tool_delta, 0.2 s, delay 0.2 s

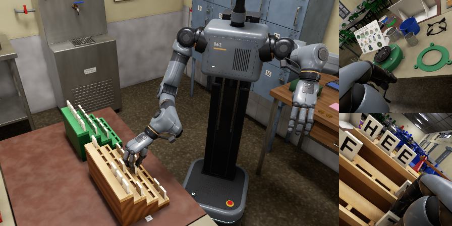R -133 845 873, -22 96 -15, -80 -27 -54, 6, tips 16 35 124, 24 56 126, 6 57 125, -13 40 67. L 429 574 818, 0 100 0, 32 0 95, 96, tips 17 13 122, 29 -106 123, 6 -107 125, -18 -107 121. Camera 954, 1 56 83, 100 -1 0

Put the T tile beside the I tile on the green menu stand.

R499503491500500500494t505535483i498481491m500484491r500500497 L500500500
